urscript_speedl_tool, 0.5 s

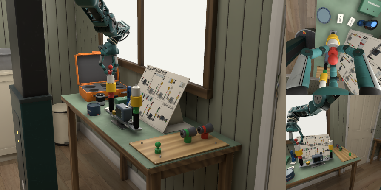R -175 384 1853, 1 100 0, 98 -1 21, 27, tips 0 -22 153, 18 11 152, -19 11 152. Base. Camera 635, 0 27 96, 100 0 0

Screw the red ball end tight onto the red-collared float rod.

speedl(in_tool([0.000, 0.001, 0.001, 0.00, -0.01, 0.74]), a=5)
rq_move(242)
set_thumb([0.000, 0.018, -0.012])
set_index([-0.029, -0.015, -0.017])
set_middle([0.027, -0.016, -0.017])
set_base([0.000, 0.000, 0.000])
